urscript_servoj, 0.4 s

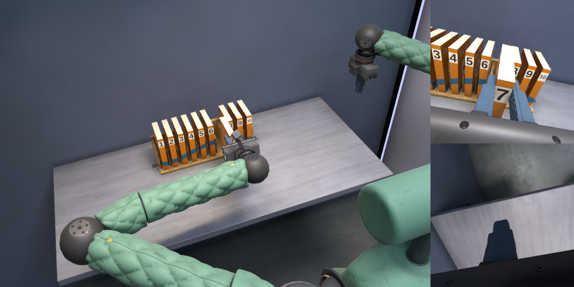R joints 105 56 -89 97 99 -102 -48, 788 -375 182, 0 0 -100, -100 1 0, 0. L joints 98 53 -95 138 15 -83 -89, 721 158 181, 98 -1 -20, -1 -100 0, 20. Torso joints 453. Base. Camera -266 480 1067, 73 -20 -66, -32 -94 -8
servoj([1.8258, 0.9839, -1.5526, 1.6947, 1.7362, -1.7725, -0.8315]) # right
rq_move(255) # right
servoj([1.7066, 0.9273, -1.6571, 2.4020, 0.2632, -1.4535, -1.5523]) # left
rq_move(209) # left
set_torso([0.453])
set_base([0.000, 0.000, 0.0000])

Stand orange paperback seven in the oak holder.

servoj([1.6997, 0.9233, -1.6577, 2.3791, 0.2552, -1.4363, -1.5544]) # left
rq_move(222) # left
set_base([0.000, 0.000, -0.0003])
